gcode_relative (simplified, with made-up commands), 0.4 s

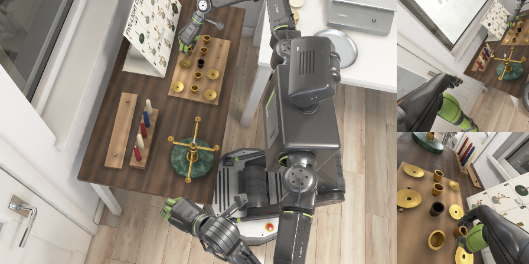R 363 -501 40, 1 0 -100, 69 72 0, 18, tips 15 31 123, 23 64 125, 6 64 125, -10 40 64, -21 39 58. L 360 322 400, 0 0 -100, -76 64 0, 96, tips 15 12 123, 21 -106 124, 4 -106 125, -13 -107 122, -28 -104 102. Base. Camera 382 533 1448, -4 -41 -91, -100 -1 5

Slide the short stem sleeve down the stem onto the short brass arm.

T1 G91 G1 X-0.3 Y5.2 Z26.7 A0.0 B0.0 C0.0 S2.0
T1 M100 (thumb) 0.5 1.6 0.7
T1 M100 (index) -0.3 -2.1 -0.7
T1 M100 (middle) 0.1 -2.7 -0.1
T1 M100 (ring) 0.1 -0.1 -4.1
T1 M100 (little) 0.0 1.0 -1.8
T2 G91 G1 X0.3 Y-0.1 Z-0.1
